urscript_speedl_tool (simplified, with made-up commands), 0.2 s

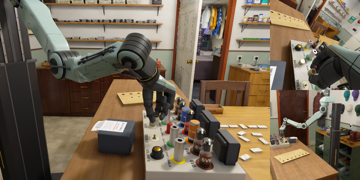R 76 258 561, 3 100 5, 67 -6 74, 16, tips 20 38 148, 31 75 150, 8 71 149, -13 52 67. Base. Camera 388, 0 29 96, 100 -1 0

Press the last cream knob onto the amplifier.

speedl(in_tool([-0.044, -0.083, 0.099, 0.02, -0.01, -0.07]), a=5)
rq_move(252)
set_thumb([0.000, 0.000, 0.000])
set_index([0.000, 0.000, 0.000])
set_middle([0.000, 0.000, 0.000])
set_ring([0.000, 0.000, 0.000])
set_base([0.000, 0.000, 0.00])
